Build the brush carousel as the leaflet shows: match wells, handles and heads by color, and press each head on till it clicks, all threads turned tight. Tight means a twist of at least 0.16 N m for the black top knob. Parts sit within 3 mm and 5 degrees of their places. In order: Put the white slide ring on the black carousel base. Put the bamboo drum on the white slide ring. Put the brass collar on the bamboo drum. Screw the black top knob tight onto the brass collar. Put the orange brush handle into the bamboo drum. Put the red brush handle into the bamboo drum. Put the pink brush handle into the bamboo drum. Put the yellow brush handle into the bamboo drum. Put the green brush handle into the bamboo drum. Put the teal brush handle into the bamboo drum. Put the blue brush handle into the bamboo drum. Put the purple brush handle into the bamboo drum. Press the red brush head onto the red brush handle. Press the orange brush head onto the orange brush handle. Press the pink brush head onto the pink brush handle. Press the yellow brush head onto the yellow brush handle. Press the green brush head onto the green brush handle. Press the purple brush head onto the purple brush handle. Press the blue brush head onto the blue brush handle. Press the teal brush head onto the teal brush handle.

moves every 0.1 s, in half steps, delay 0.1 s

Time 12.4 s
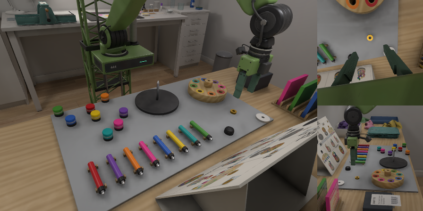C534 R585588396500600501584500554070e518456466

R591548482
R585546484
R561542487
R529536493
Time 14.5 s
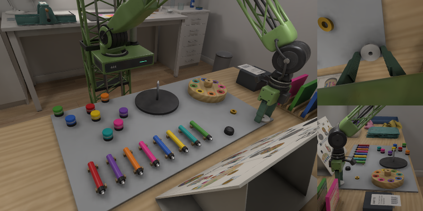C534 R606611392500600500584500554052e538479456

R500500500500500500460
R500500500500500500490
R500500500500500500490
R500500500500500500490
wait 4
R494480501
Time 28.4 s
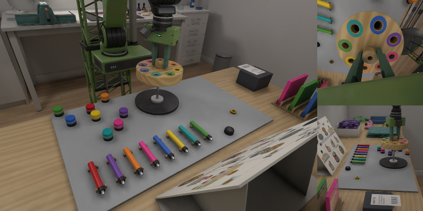C534 R506573413500600500411500545034e470426486

R498502500
hold
hold
hold
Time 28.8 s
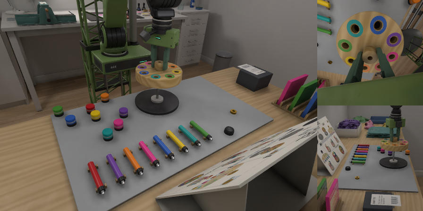C534 R505574413500600500410500544034e471427485

hold
R500498500
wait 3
R500504500502502500500
R500512502502506500500
R500516500
R500512500
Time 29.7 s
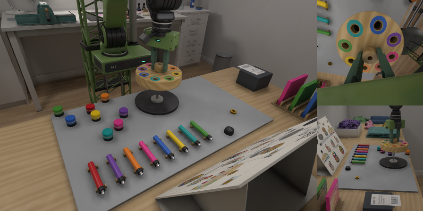C534 R505576413500600501412500547034e471428483

R500512500
R500512502
R500510500
R500508500
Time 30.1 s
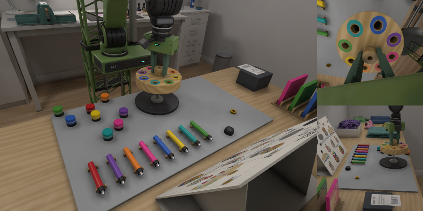C534 R505579413500600501412500547034e472429481

R500504500
hold
hold
R498516500
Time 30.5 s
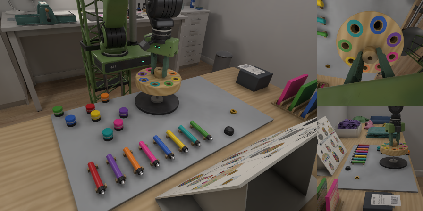C534 R505581413500600501411500547034e473430480

R498536500
R500548500
R500546502
R500538500
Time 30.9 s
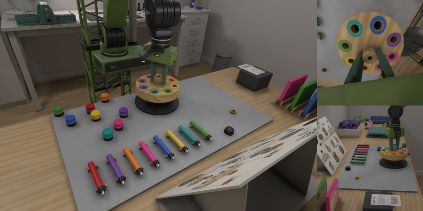C534 R505590413500600501412500547034e475432475

R500528500
R500518500
R500512500
R500506500
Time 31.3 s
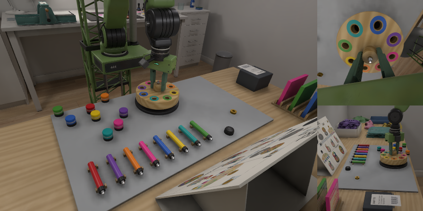C534 R505596413500600501412500547034e478436470

hold
hold
R500500500500500500512
hold
